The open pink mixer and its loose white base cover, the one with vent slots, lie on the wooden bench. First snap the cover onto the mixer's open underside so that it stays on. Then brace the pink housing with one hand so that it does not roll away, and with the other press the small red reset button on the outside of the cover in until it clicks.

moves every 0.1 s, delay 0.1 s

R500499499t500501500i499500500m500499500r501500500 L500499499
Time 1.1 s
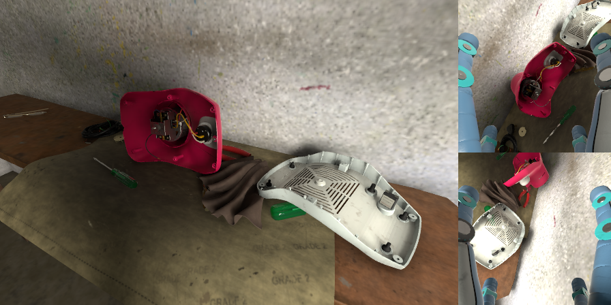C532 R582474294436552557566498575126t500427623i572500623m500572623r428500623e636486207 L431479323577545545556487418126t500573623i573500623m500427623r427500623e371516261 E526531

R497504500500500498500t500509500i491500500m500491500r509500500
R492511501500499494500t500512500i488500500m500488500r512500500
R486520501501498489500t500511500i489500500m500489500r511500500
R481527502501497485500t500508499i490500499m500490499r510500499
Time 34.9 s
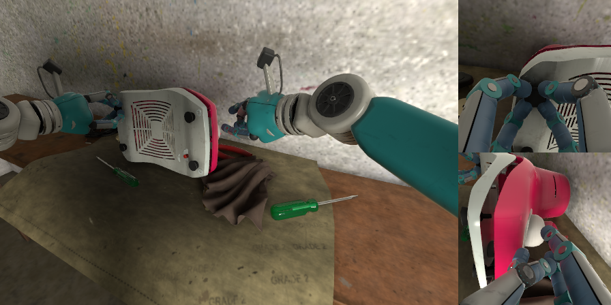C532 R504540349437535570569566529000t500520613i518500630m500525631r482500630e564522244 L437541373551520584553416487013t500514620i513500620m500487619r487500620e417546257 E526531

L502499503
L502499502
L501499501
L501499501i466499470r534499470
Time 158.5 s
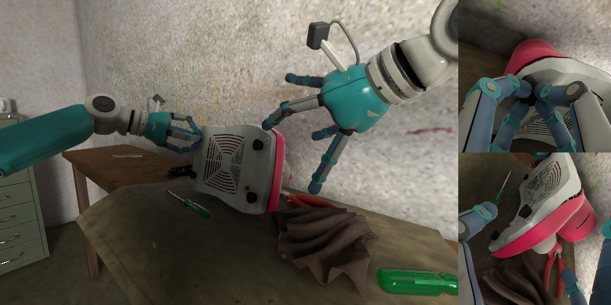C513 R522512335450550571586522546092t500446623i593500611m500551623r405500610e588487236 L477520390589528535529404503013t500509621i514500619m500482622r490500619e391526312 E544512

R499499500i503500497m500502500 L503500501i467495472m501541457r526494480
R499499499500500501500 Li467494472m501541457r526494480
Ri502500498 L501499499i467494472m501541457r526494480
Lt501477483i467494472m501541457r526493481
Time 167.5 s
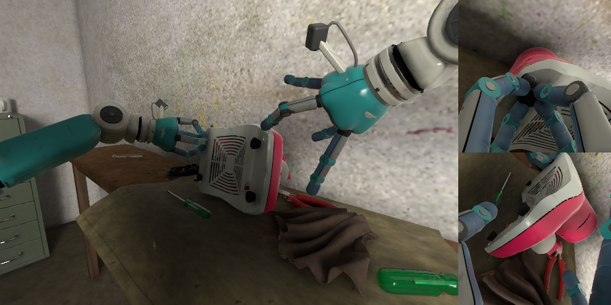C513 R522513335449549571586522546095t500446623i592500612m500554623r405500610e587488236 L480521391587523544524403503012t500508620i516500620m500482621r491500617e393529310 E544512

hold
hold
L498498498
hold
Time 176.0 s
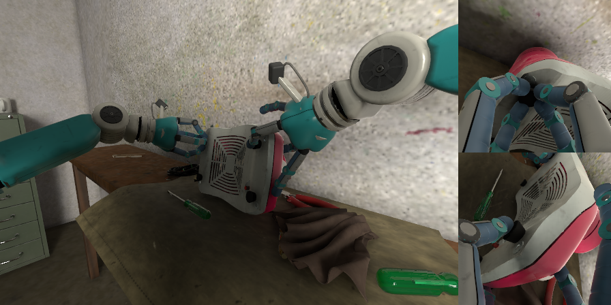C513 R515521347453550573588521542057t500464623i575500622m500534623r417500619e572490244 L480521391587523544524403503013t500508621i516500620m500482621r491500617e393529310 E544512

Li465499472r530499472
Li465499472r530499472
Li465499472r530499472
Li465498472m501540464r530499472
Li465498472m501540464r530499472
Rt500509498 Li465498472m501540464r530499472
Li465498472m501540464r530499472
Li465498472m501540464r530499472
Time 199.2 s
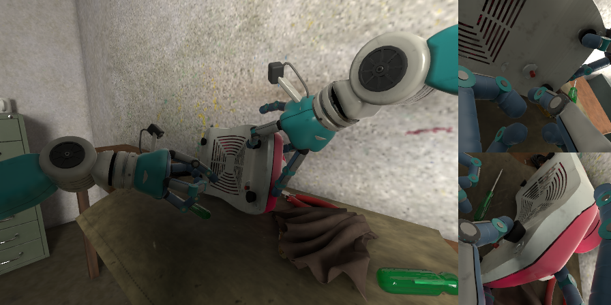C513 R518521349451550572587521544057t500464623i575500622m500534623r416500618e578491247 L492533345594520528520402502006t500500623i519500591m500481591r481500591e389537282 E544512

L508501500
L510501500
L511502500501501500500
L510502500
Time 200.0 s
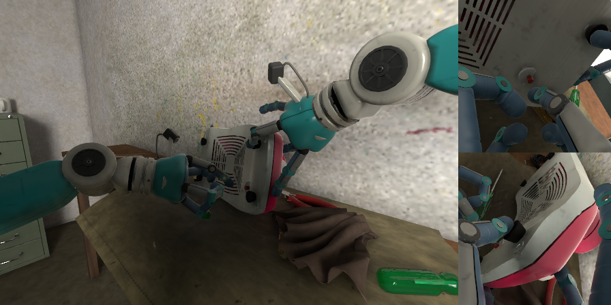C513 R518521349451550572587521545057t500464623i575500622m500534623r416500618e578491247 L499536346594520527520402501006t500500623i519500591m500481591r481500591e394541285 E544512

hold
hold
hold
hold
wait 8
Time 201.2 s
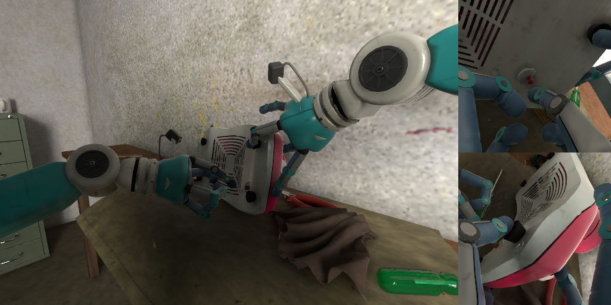C513 R518521349451550572587521545057t500464623i575500622m500534623r416500618e578491247 L500536346594520527520402501006t500500623i519500591m500481591r481500591e395541285 E544512

hold
hold
hold
hold
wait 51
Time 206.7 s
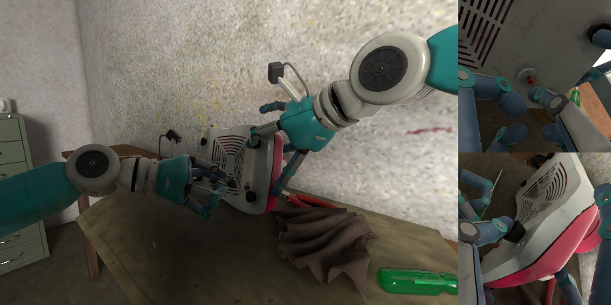C513 R518521349451550572587521545057t500464623i575500622m500534623r416500618e578491247 L500536346594520527520402501006t500500623i519500591m500481591r481500591e395541285 E544512

hold
Rm500488497
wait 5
L502500500
L505502500
L506503500
L506502501
L505501502
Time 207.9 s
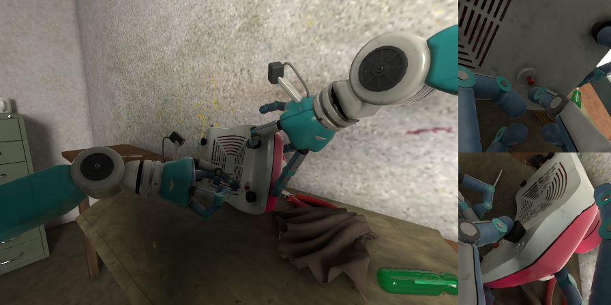C513 R518521349451550572587521544057t500464623i575500622m500534623r416500618e578491247 L502538346594519527520402501006t500500623i519500591m500481591r481500591e397543286 E544512

L504501501
L503500501
L503499501
hold
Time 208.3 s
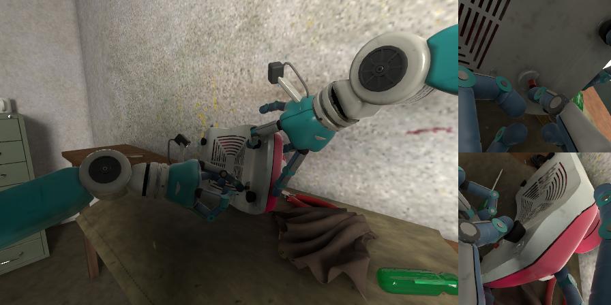C513 R518521349451550572587521545057t500464623i575500622m500534623r416500618e578491247 L504538347594520527520402501006t500500623i519500591m500481591r481500591e398543287 E544512

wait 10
L500499500
hold
L501499500
L501499500
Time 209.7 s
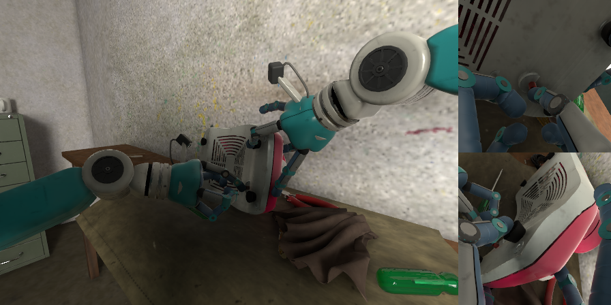C513 R518521349451550572587521545057t500464623i575500622m500534623r416500618e578491247 L504538348594520527520402501006t500500623i519500591m500481591r481500591e399544288 E544512

L501499500
Rm500487497 L501499501
L502499501
L502499501
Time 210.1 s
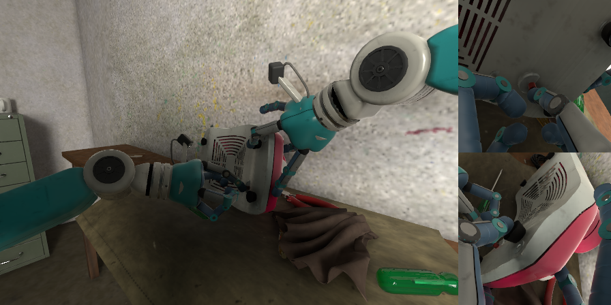C513 R518521349451550572587521544057t500464623i575500622m500534623r416500618e578491247 L505538348594519527520402501005t500499623i519500591m500481591r481500591e399544288 E544512

L502500501
Lt500502501
L502499501
L502499501
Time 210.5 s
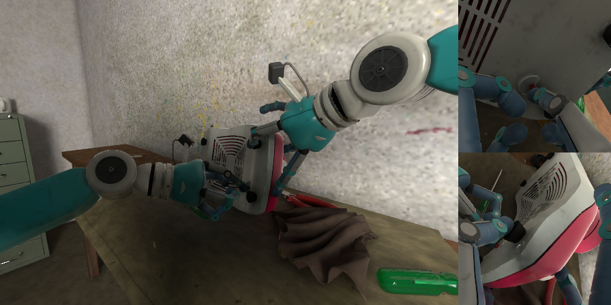C513 R518521349451550572587521544057t500464623i575500622m500535623r416500618e578491247 L505539348594519527520402501005t500499623i519500591m500481591r481500591e400544288 E544512

R500499500 L500499500
hold
L500499500t500503501
hold
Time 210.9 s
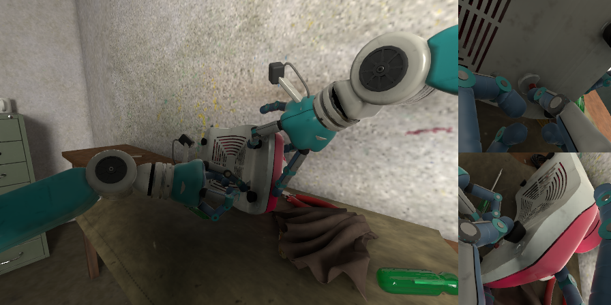C512 R518521349451550572587521545057t500464623i575500622m500535623r416500618e578491247 L505538348594520527520402501006t500500622i519500591m500481591r481500591e400544288 E544512

Lt500503502
Lt500502502
hold
hold
hold
hold
hold
Lt500503502
hold
hold
Lt500503501
hold
hold
hold
hold
hold
Lt500503502
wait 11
Lt500504501
hold
hold
hold
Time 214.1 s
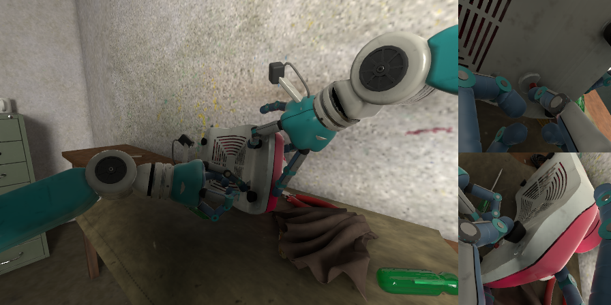C513 R518521349451550572587521545057t500464623i575500622m500535623r416500618e578491247 L505539348594520527520402501006t500500623i519500591m500481591r481500591e400544288 E544512

Lt500502502
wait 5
L500499500
L499498500
L499498499
L498498499
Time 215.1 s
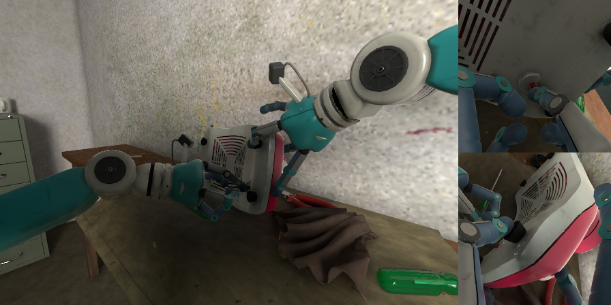C513 R518521349451550572587521545057t500464623i575500622m500535623r416500618e578491247 L505538348594520527520402501006t500500623i519500591m500481591r481500591e399544288 E544512

L496498498
L494497497
L491496497t500499499
L487494497t500498499
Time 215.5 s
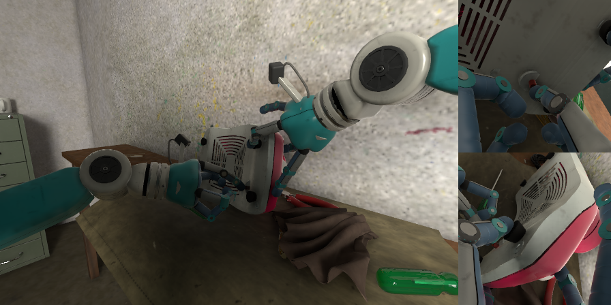C513 R518521349451550572587521545057t500464623i575500622m500534623r416500618e578491247 L503538347594520527520402501008t500502624i519500591m500481591r481500591e397543286 E544512

L481492499
L477489502
L478488507
L479488512
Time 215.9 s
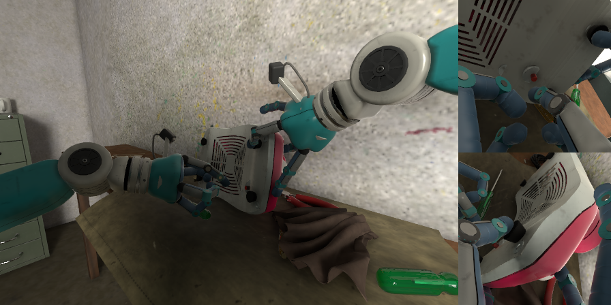C513 R518521349451550572587521544057t500464623i575500622m500534623r416500618e578491247 L494534347594520527520402501006t500500623i519500591m500481591r481500591e390538284 E544512

L480488515
L481488514
L484491511
L489493508
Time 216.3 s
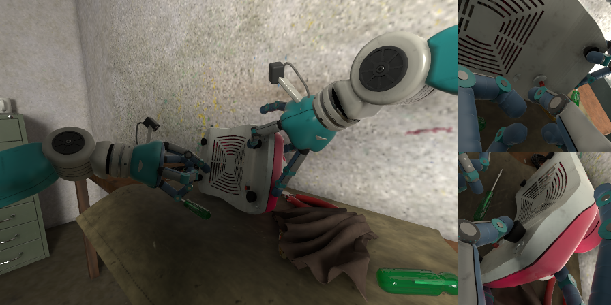C513 R518521349451550572587521544057t500464623i575500622m500534623r416500618e578491247 L487530352594519527520402501006t500500623i519500591m500481591r481500591e388535285 E544512

L494496504
hold
hold
hold
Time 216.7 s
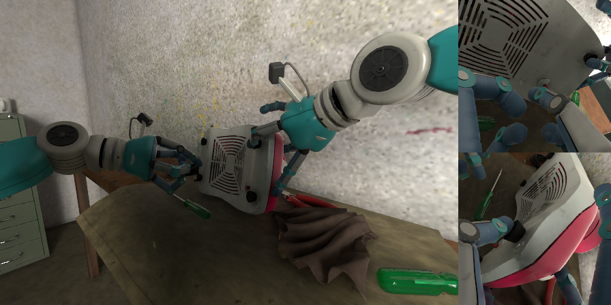C513 R518521349451550572587521544057t500464623i575500622m500534623r416500618e578491247 L484528354594519527520402501006t500500623i519500591m500481591r481500591e387534285 E544512

L500498500
hold
Rm500487496
hold
hold
hold
hold
hold
hold
hold
hold
hold
hold
hold
hold
hold
hold
hold
hold
hold
hold
Rt500506499m500491498
Rt500508498i501500500m500489497
Rm500488497
Rt500509498i501500500
Ri499500500
hold
hold
hold
hold
hold
hold
hold
hold
hold
hold
hold
hold
hold
hold
hold
hold
hold
hold
hold
hold
hold
hold
hold
hold
hold
hold
hold
hold
hold
hold
hold
hold
hold
hold
hold
hold
hold
hold
hold
hold
hold
hold
hold
hold
hold
Rt500506499m500491498
Rt500508498i501500500m500489497
Rm500488497
Rt500509498
Ri499500500
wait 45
Rt500507499m500490498r501500501
Rt500503499m500496499r499500500
Rt500499500m500501500
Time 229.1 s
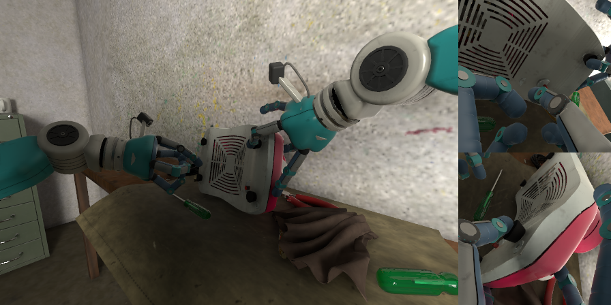C513 R518521349451550572587521545057t500463623i575500622m500534623r416500618e578491247 L484528354594519527520402501006t500500623i519500591m500481591r481500591e387534285 E544512

R500499500
hold
Rt500499500m500501500
R500498500t500497500i503500499m500505500r498500499
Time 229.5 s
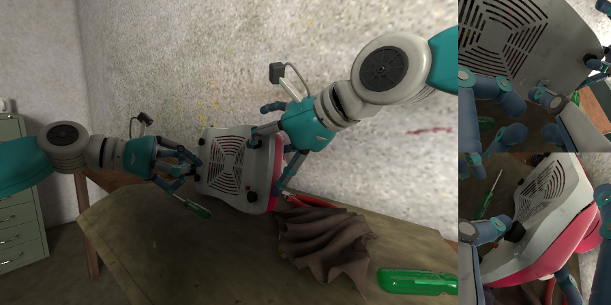C513 R518521349451550572587521545060t500462623i575500622m500535623r416500618e578491247 L484528354594519527520402501006t500500623i519500591m500481591r481500591e387534285 E544512

Rt500496500
Rr498500498
Rt500499500r499500499
Rt500497500i504500498m500504500r497500498
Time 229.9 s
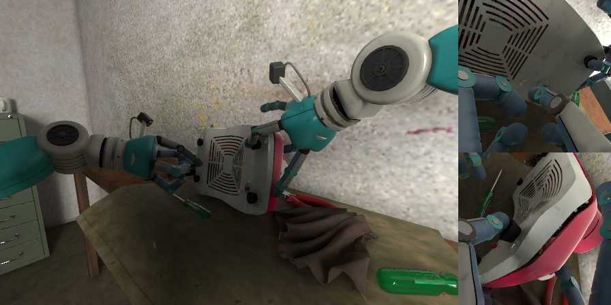C513 R518521349451550572587521545068t500458623i577500621m500540623r415500618e578491247 L484528354594519527520402501006t500500623i519500591m500481591r481500591e387534285 E544512

Rt500496500i511500494m500505500r493500495
Ri511500493r492500494
Ri511500493
Rt500498500i510500493m500504500
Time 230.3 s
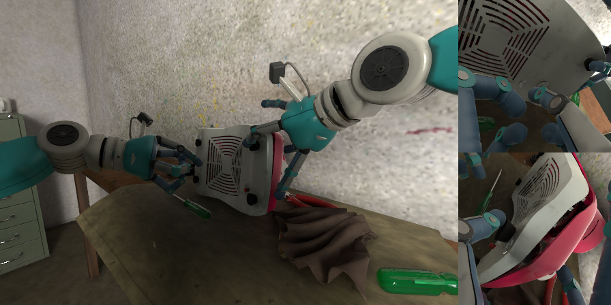C513 R518521349451550572587521545076t500455623i587500616m500544623r409500613e578491247 L484528354594519527520402501006t500500623i519500591m500481591r481500591e387534285 E544512

Rt500491500m500510500r497500497
Ri505500496r497500497
Rr497500497
hold
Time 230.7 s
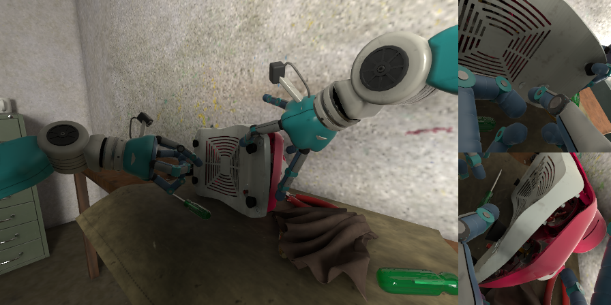C513 R518521349451550572587521545092t500447623i595500610m500552623r408500612e578491247 L484528354594519527520402501006t500500623i519500591m500481591r481500591e387534285 E544512

Ri501500499
hold
hold
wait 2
Lt500503501i501500502m500499502r499500503
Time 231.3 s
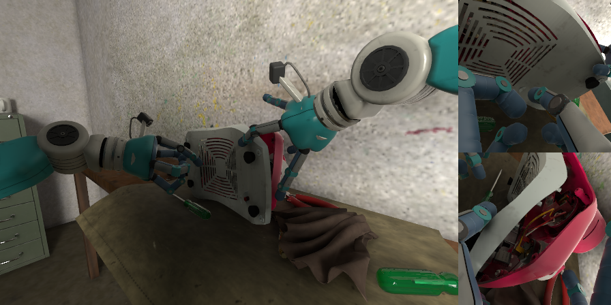C513 R518521349451550572587521545095t500445623i595500610m500554623r408500612e578491247 L484528354594519527520402501006t500500623i519500591m500481591r481500591e387534285 E544512

Lt500518506i507500516m500493516r493500516
Lt500543508i526500531m500474531r474500531
Lt500558502i546500530m500454530r454500530
Lt500551496i544500518m500456518r456500518
Li529500504
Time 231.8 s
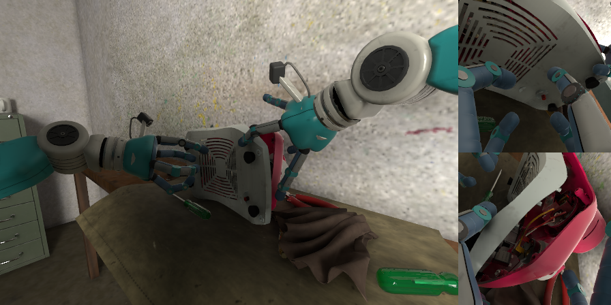C513 R518521349451550572587521545095t500445623i595500610m500554623r408500612e578491247 L484528354594519527520402501064t500537632i540500620m500459620r460500620e387534285 E544512

Rt500501500 Lt500517494i513500498m500487498r487500498
Lt500509496i507500498m500494498r493500498
Lm500496499
Rt500501501 L499499500500499500500t500494499i494500499m500506499r506500499
